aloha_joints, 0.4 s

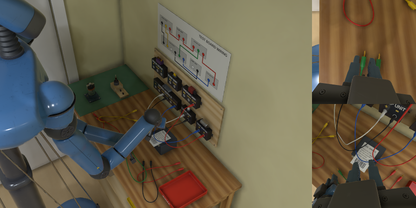R joints -8 11 106 19 -89 -32, 572 -70 225, 39 39 -83, 70 -71 0, 22. L joints -44 13 68 -30 -99 120, 420 39 35, 14 55 -82, 97 -25 0, 22. Torso joints 784. Base. Camera -58 -1029 1437, 40 62 -68, 84 -54 0
[-0.771, 0.234, 1.184, -0.523, -1.723, 2.087, 0.23, -0.145, 0.200, 1.843, 0.335, -1.552, -0.558, 0.24, 0.784, 0.000, 0.000, 0.000]

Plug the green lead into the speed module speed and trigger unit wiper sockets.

[-0.771, 0.256, 1.096, -0.518, -1.667, 2.119, 0.23, -0.144, 0.200, 1.843, 0.336, -1.552, -0.559, 0.24, 0.784, 0.000, 0.000, 0.000]
